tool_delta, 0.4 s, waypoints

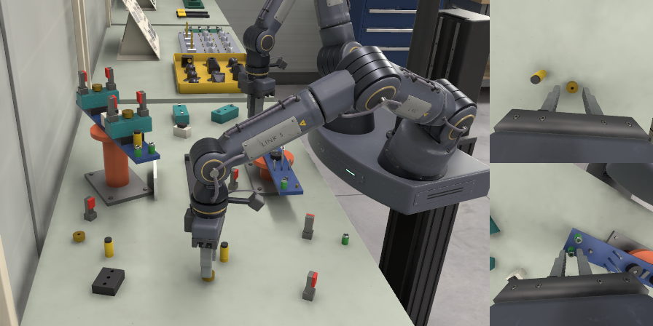R 54 574 1441, 0 100 0, 64 0 -77, 20. L -42 647 836, 0 100 -1, -10 -1 -99, 44. Base. Camera 1536, 2 45 89, 100 -4 0

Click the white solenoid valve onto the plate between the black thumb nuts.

R495492479500500497505 L500500500 B500500500
